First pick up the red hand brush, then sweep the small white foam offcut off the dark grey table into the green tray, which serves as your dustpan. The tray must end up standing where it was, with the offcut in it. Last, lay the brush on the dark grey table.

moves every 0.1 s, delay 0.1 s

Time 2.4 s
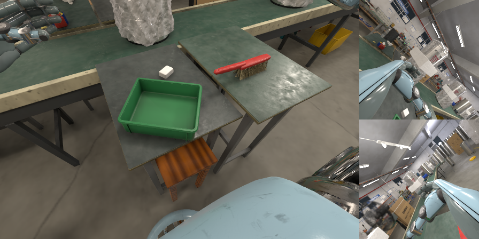C555 R555508368448510585585494553108t516523626i525655627m507655627r489656622l472656603e611538295 L434535335594500534534503406108t516477626i525345627m507345627r489344622l472344603e407594234

hold
R500496499 L500496499e498495498
R501488498e495506508 L500488499e495485495
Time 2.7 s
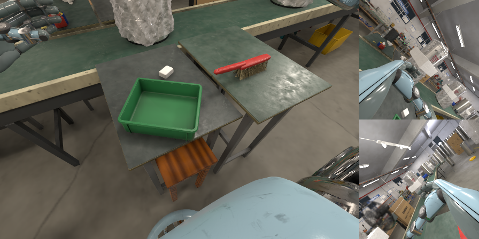C555 R555508368448510585585494553108t516523626i525655627m507655627r489656622l472656603e611538295 L434535335594500534534503406108t516477626i525345627m507345627r489344622l472344603e407594234

R501480497501500500500e487516518 L501480498e494476493
R501476499e478520524 L501476499e494472494
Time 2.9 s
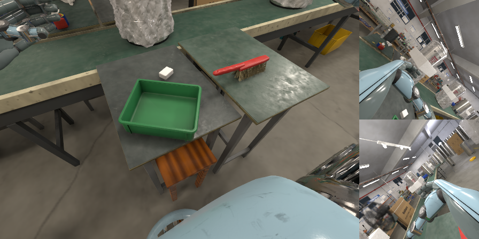C555 R555507368448509585585494553108t516523626i525655627m507655627r489656622l472656603e610542298 L433534335594500534534503406108t516477626i525345627m507345627r489344622l472344603e406594234

R500476500e471521526 L500475499e495472495
R499479501e465521525 L499479500e497474495
